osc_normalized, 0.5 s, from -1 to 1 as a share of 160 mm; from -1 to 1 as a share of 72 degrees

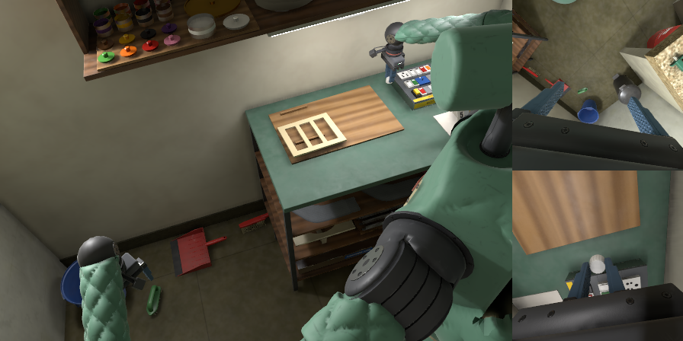R 604 -827 946, 0 0 -100, 82 -57 0, 25. L 648 498 1095, 0 0 -100, 0 100 0, 110. Base. Camera 17 539 2076, 49 -43 -76, -76 -64 -12

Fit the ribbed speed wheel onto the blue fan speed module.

[-0.446, -0.668, -0.012, 0.000, 0.000, 0.000, 1.00, 0.000, 0.002, -0.001, 0.000, 0.000, 0.000, -1.00, 0.000, 0.000, 0.000]
